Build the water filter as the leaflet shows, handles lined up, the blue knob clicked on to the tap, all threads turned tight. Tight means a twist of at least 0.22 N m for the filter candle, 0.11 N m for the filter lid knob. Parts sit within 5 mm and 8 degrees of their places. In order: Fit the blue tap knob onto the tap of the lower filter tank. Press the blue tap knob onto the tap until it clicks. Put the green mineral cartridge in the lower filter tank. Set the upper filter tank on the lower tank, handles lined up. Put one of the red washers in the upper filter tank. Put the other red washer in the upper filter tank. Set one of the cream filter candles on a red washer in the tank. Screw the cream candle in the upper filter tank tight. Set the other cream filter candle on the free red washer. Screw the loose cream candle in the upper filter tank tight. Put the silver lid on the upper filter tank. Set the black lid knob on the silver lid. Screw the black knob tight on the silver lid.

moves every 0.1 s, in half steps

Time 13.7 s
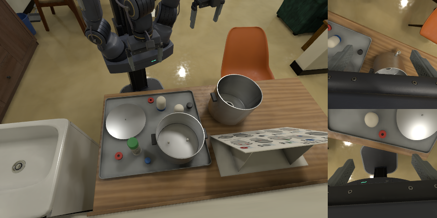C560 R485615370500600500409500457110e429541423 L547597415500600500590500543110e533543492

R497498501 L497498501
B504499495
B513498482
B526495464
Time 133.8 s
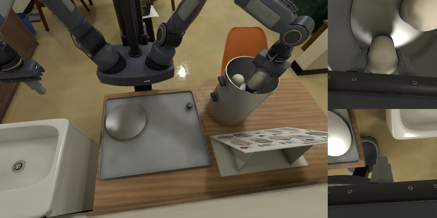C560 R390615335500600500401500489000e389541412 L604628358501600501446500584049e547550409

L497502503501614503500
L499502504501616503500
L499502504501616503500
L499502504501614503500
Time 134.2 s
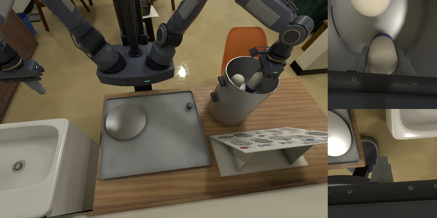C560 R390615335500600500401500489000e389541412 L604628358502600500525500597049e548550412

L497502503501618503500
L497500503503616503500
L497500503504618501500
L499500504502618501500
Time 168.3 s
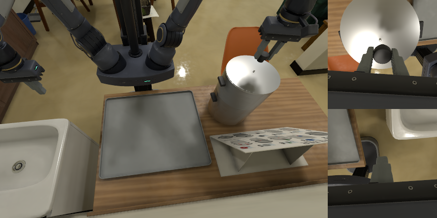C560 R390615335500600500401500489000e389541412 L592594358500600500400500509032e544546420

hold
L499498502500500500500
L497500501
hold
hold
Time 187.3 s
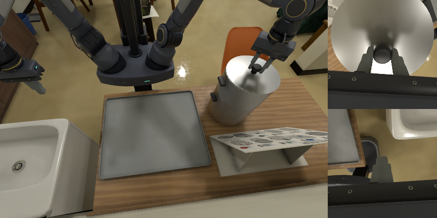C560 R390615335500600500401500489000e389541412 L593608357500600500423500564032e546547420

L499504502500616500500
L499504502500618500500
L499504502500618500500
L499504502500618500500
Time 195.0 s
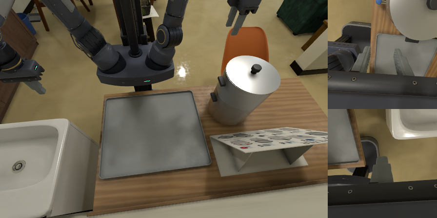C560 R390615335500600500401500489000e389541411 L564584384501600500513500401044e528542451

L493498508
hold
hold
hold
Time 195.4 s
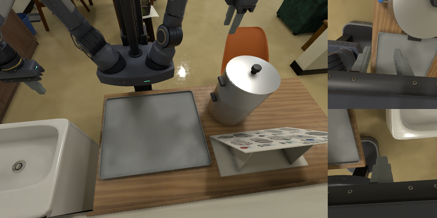C560 R390615335500600500401500489000e389541411 L563584385500600500513500401044e527542452

hold
R499498502500500500540
R499498502500500500540
R499500502500500500540
R499500502500500500540
R499500502500500500540
R499498502500500500533
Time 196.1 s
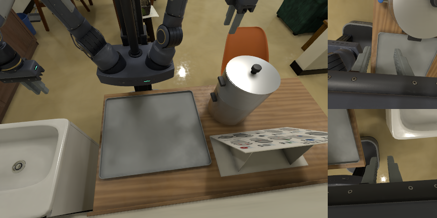C560 R390615335500600500401500489026e389541411 L563584384500600500513500401044e527542452

hold
hold
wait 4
R497500501
hold
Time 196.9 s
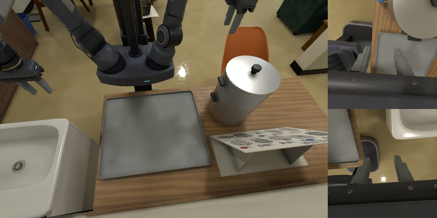C560 R390615335500600500401500489045e389541411 L563584384500600500513500401044e527542452

hold
hold
hold
hold
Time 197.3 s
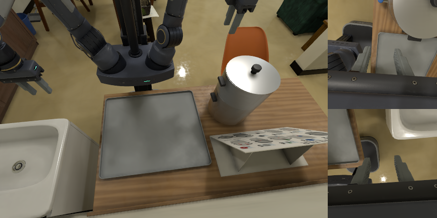C560 R389615335500600500401500489045e389541411 L563584384500600500513500401044e527542452

hold
hold
hold
hold
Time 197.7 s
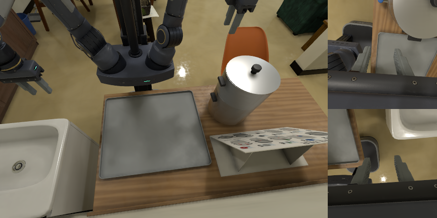C560 R389615335500600500401500489045e389541411 L563584384500600500513500401044e527542452

done
